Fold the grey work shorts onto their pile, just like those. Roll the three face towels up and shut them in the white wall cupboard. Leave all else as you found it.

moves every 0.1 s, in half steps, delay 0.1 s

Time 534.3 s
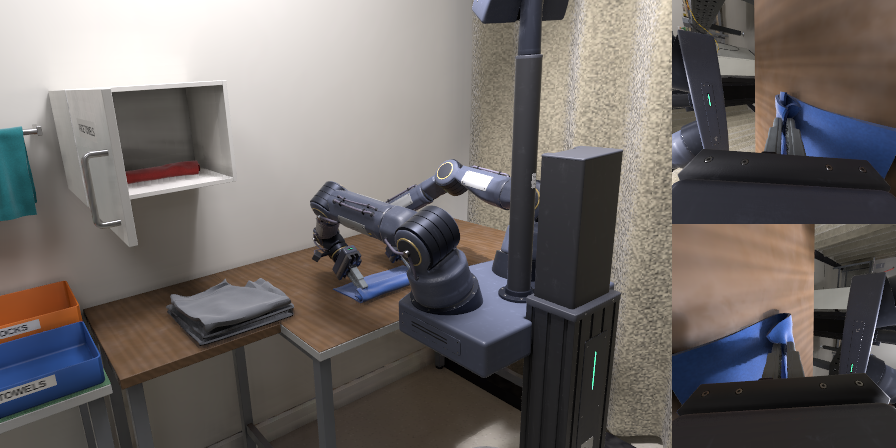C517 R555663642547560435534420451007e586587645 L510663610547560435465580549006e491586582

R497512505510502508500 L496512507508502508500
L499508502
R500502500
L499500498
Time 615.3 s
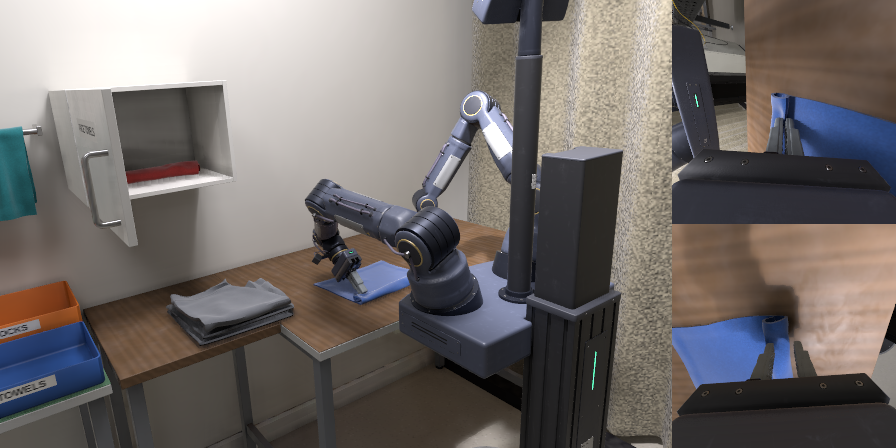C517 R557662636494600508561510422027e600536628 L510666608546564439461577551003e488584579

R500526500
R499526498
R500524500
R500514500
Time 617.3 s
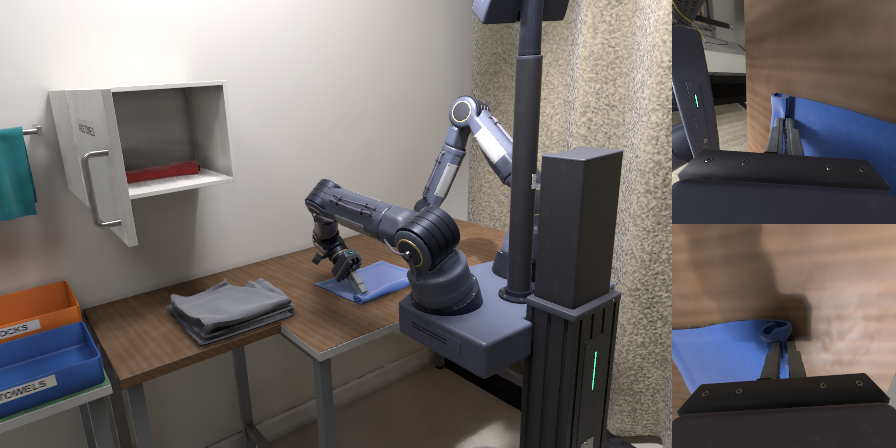C517 R557668636491599511561514422010e593538626 L510666608546564439461577551003e488584579

hold
hold
R502502499 L502500499500500500513
R502502499500500500497
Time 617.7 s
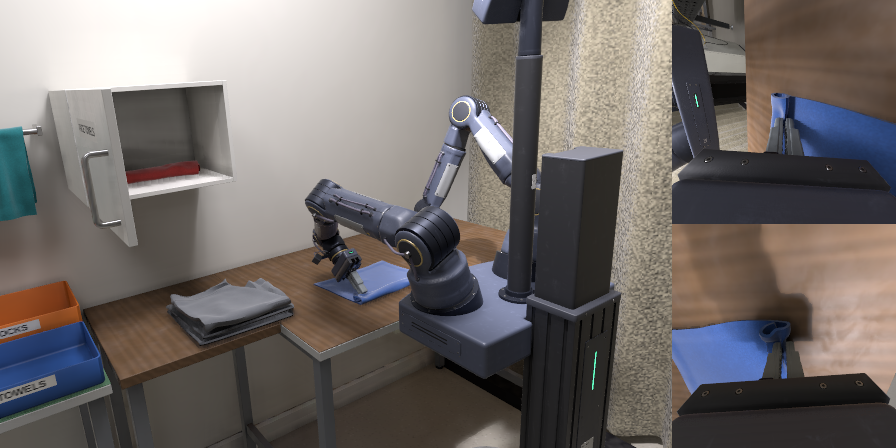C517 R557668636491599512561515422006e592537626 L510666608546564439461577551003e488584579

hold
hold
hold
hold
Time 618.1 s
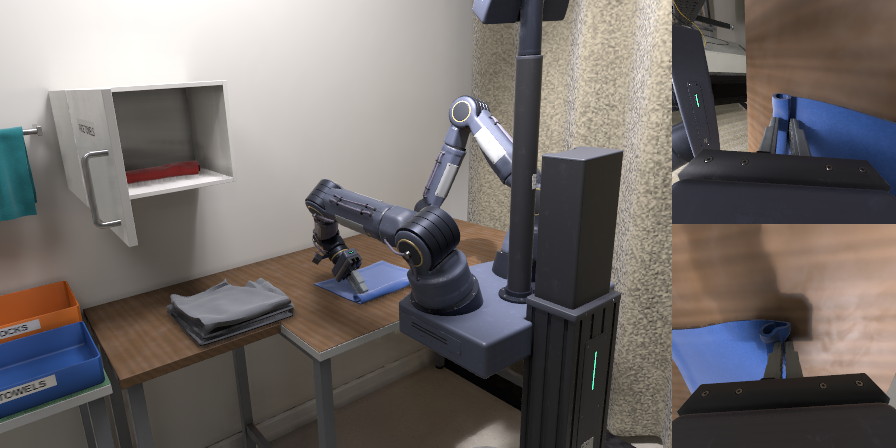C517 R557668636491599512561515422004e592537625 L510665608547564439461577551016e488584579

R502502499499500498507 L499500498
L503496495
L504492493
hold
hold
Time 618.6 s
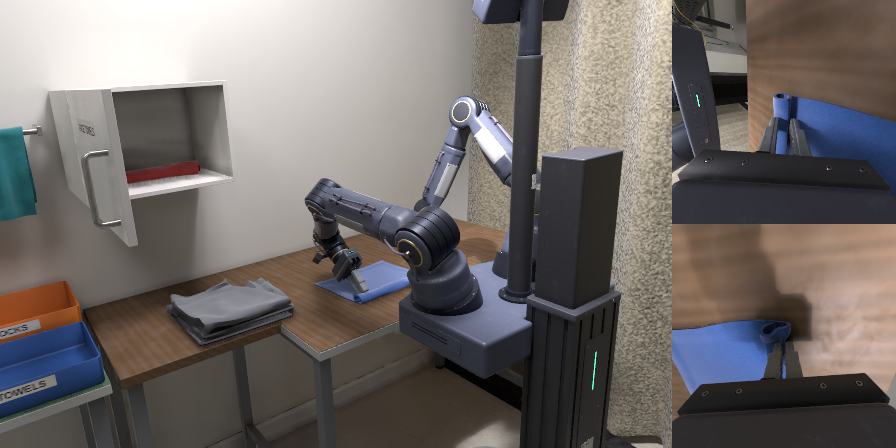C517 R557668636491599512561514422005e593538626 L511665607546564439461577551016e488583578

L501498498
L500496500502500501500
L493492512508500506500
L483488523516500512500
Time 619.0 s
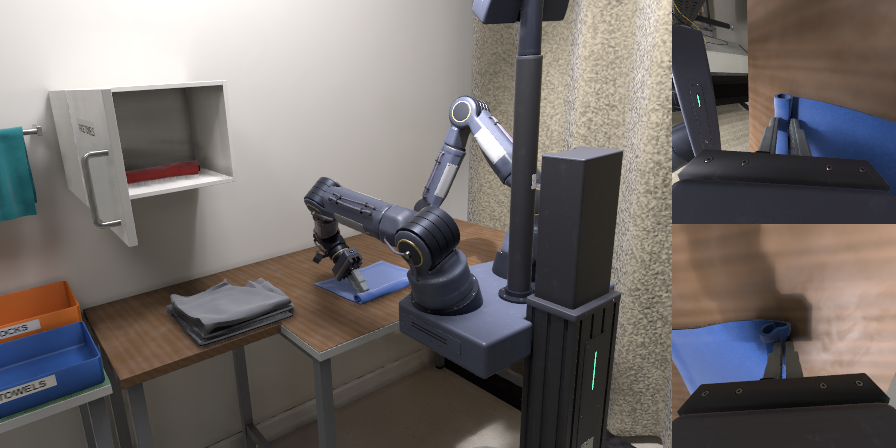C517 R557668636491599512561514422005e593538626 L511664608546565440461576552016e487581578

L484484519521500517500
L492478508524500518500
L501474502526500520500
L501474498528500519500
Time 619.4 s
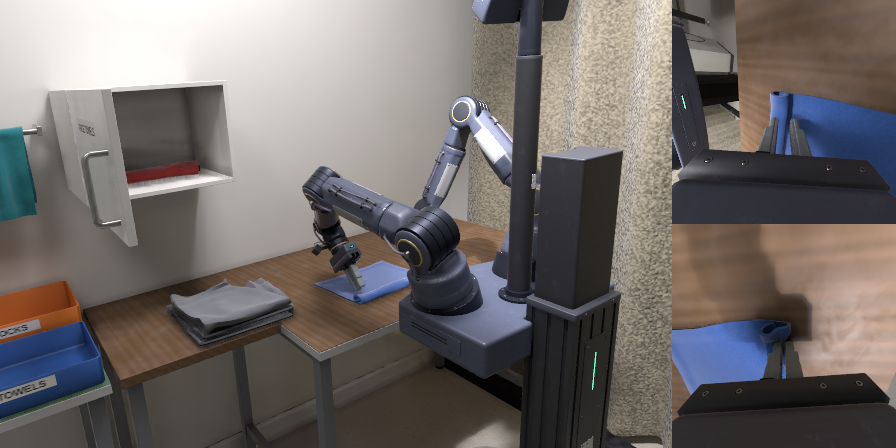C517 R557668636491599512561514422005e593538626 L508661611537578450453562562016e487569574

L503476495529500521500e490430457
L502482493529500521511e495436460
L504490491529500521500
L505498488529500521500
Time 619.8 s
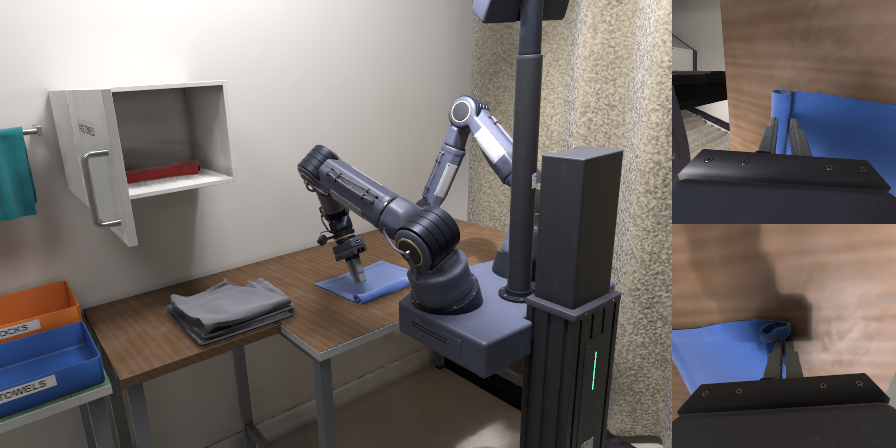C517 R557668636491599512561514422005e592537626 L508657610524592468445540573018e486555565

L507500488529500521500
L510500485529500521500
L514500482526500520500
L515502477529500521500
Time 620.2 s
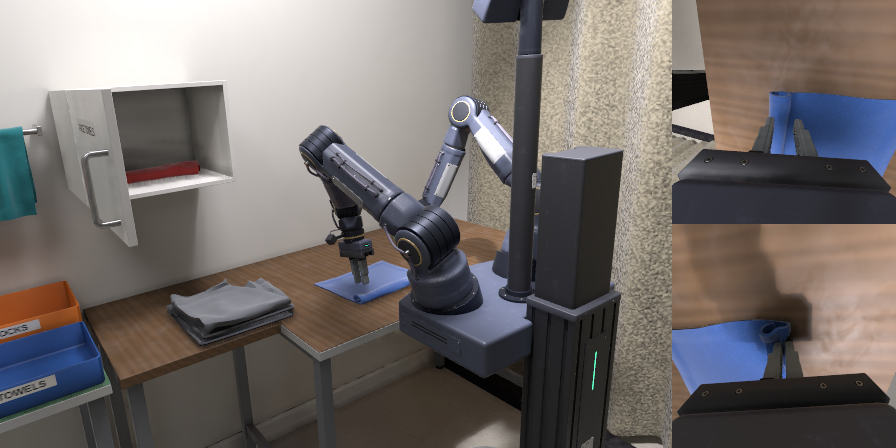C517 R557668636491599512561514422005e592537626 L510657607510599487440516579027e490544560

L517502477529500521500
L518500476526500518500
L512498484516500512500
L504498493
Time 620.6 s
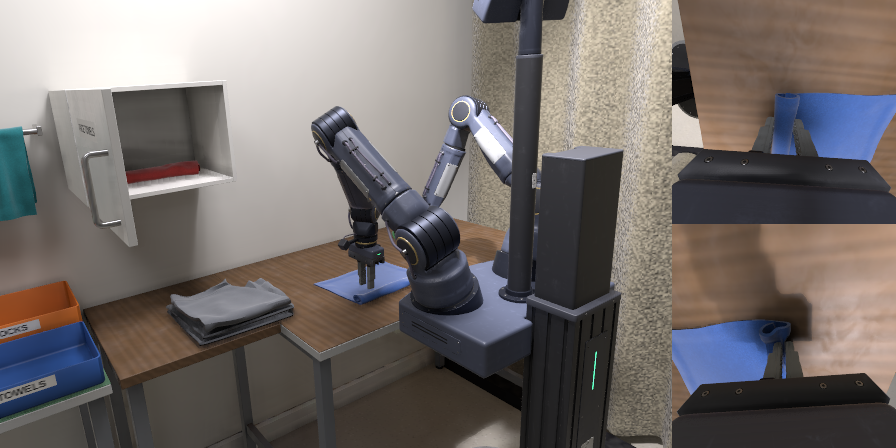C517 R557668636491599512561515422005e592537626 L513658603496600506440493580027e499534558

hold
hold
L501510496
L503520495502498499500
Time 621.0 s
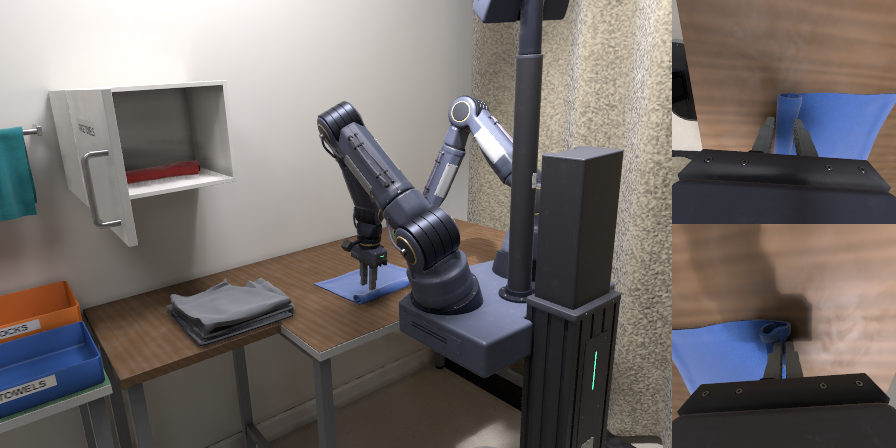C517 R557668636491599512561514422005e592537626 L513658603495600507440491579027e500534559

L503526495
L501524498502500501500
L499524498
L500524500
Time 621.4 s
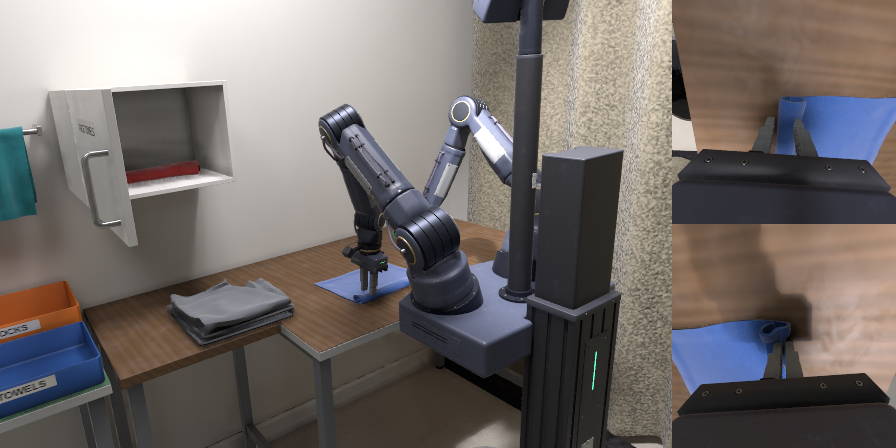C517 R557668636491599512561514422005e592537626 L513663602494600508439490579027e501536563

L498526501
L500524500
L500514500
L502506499500500500497
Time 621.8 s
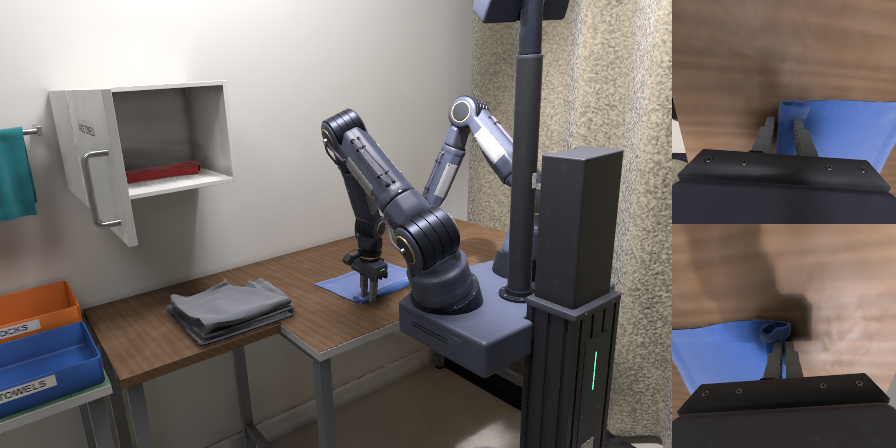C517 R557668636491599512561514422005e592537626 L513668602494600508439490579027e502539567

L500502500501500502500
L500502500502500501500
L502502499502500501500
L502502499502500501500
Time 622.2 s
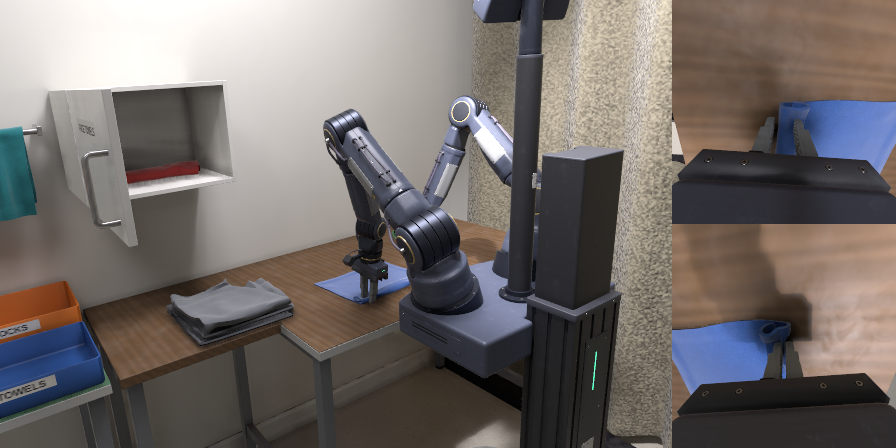C517 R557668636491599512561515422005e592537626 L513668603493599509439488579025e503538567

L501502498503500503497
hold
L501502498502500501497
L501502498
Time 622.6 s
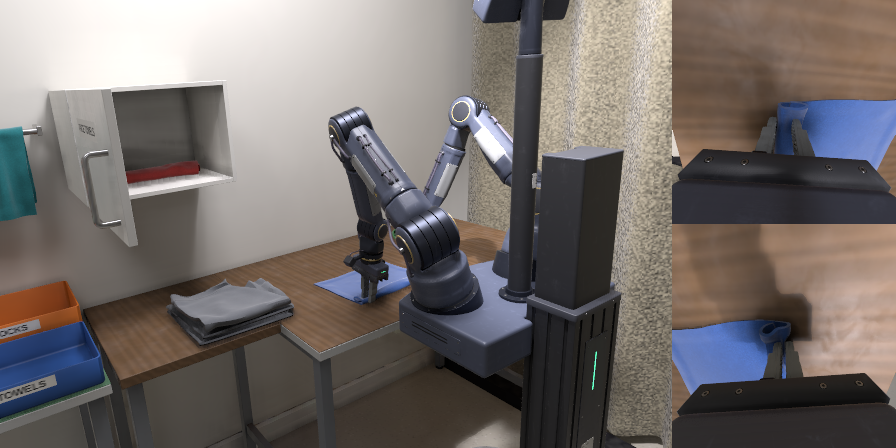C517 R557668636491599512561515422005e592537626 L513668603491599511440486578019e506537568

L501502496500500500497
hold
L501502498498500499497
hold
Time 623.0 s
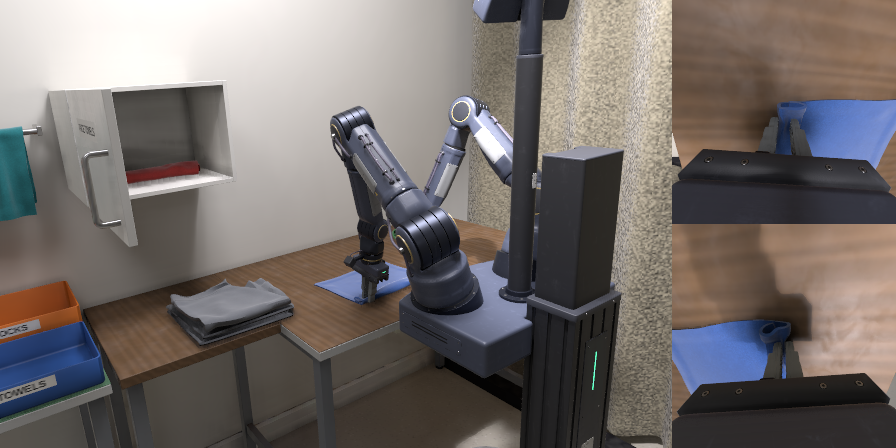C517 R557668636491599512561515422005e592537626 L513668603491599512440485578015e506537568

L501502498500500500497
hold
L501502498500500500497
hold
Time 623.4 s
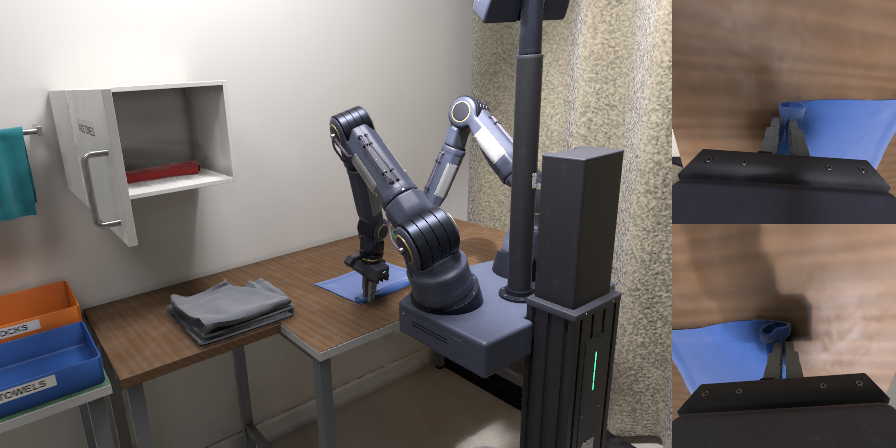C517 R557668636491599512561515422005e592537626 L513668603491599512440485579011e506537568

R501502498498502499500 L499502498498500499497
R503498497490502492500 L499498496488498493500
R507492494479502485500 L500492494477498485497
R509488494471500479500 L504488491474498480500
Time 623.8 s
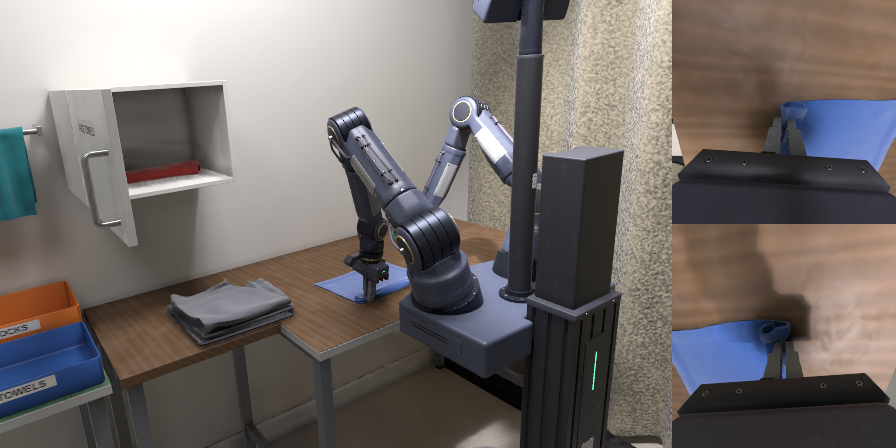C517 R557667636495600508561509421004e597540631 L513667602494600506439491579005e499540565

R508488492469500477500 L505488488471500477500
R508488490470502479500 L506488490471500477500
R506490490471502479500 L506490492471500477500
R504490493471500479500 L506490492471500479507
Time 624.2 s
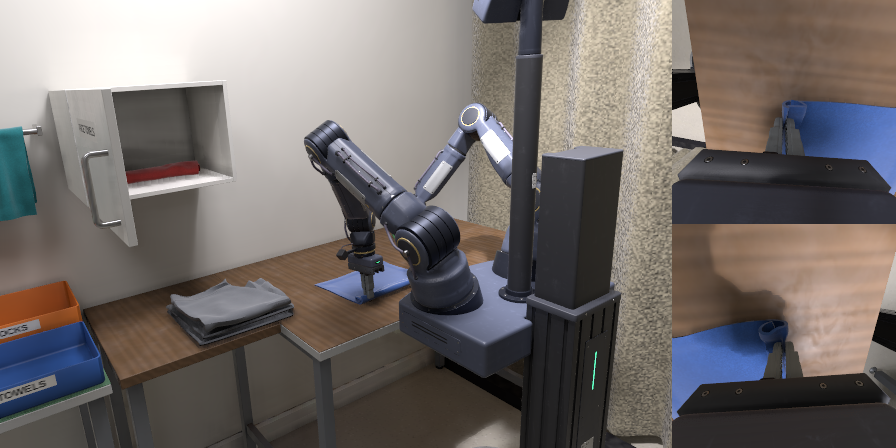C517 R558665635510599487560484422004e602547639 L514665601510599487439517578004e488548562

R503492495471500479500 L504490493471500479500
R503490497471500479500 L501490498471500479500
R503492497471500479500 L501492498471500479500
R501492498471500479500 L501492498473500478500
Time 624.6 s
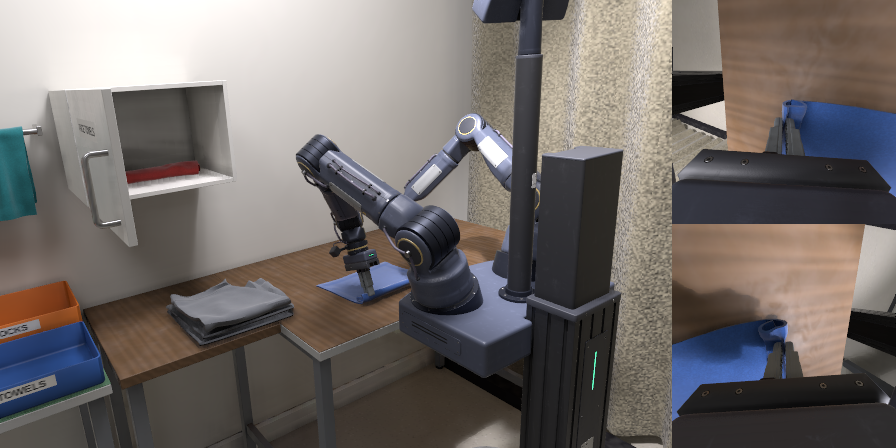C517 R559663634524591468556459427004e599556643 L514663600525591467444541572005e484557565

R500492500471500479500 L501492498473500478500
R500492500471500479500 L500492500471500479500
R501494502471500479500 L499494502471500479500
R499494504471500479500 L497494503471500479500
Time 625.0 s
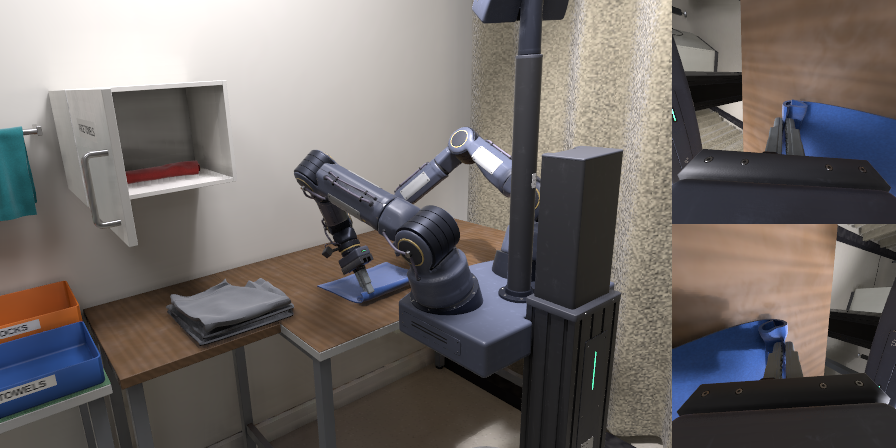C517 R558662634537578450548438438004e593567645 L514662600538578451452562562005e483567570

R496496507473498478500 L495496505471500479500
R494498508473498478500 L494498508471500479500
R492498510474500480500 L492498510474500480500
R492502510482500486500 L491502511482500486500
